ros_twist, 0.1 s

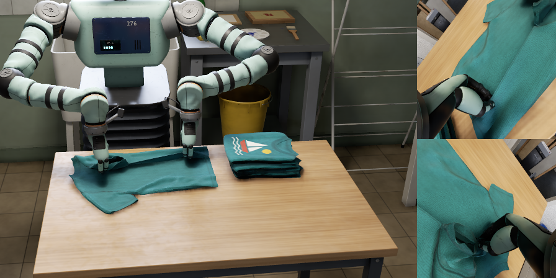R 491 -67 38, -43 -5 -90, 90 9 -44, 0, tips 12 34 103, 17 46 105, 4 45 104. L 412 189 27, -39 1 -92, -92 1 39, 0, tips 14 -36 102, 18 -47 105, 4 -45 104. Base. Camera 2079 33 941, -88 12 -46, 12 99 2

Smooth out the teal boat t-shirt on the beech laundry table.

right_twist: {linear: {x: -0.076, y: 0.038, z: 0.097}, angular: {x: 0.05, y: -0.33, z: 0.00}}
right_gripper: {position: 0.000}
right_thumb: {thumb_x: 0.000, thumb_y: 0.000, thumb_z: 0.000}
right_index: {index_x: 0.000, index_y: 0.000, index_z: 0.000}
right_middle: {middle_x: 0.000, middle_y: 0.000, middle_z: 0.000}
left_twist: {linear: {x: -0.018, y: -0.002, z: 0.029}, angular: {x: 0.02, y: -0.13, z: -0.04}}
left_gripper: {position: 0.000}
left_thumb: {thumb_x: 0.000, thumb_y: 0.000, thumb_z: 0.000}
left_index: {index_x: 0.000, index_y: 0.000, index_z: 0.000}
left_middle: {middle_x: 0.000, middle_y: 0.000, middle_z: 0.000}
cmd_vel: {linear: {x: 0.000, y: 0.000}, angular: {z: 0.00}}
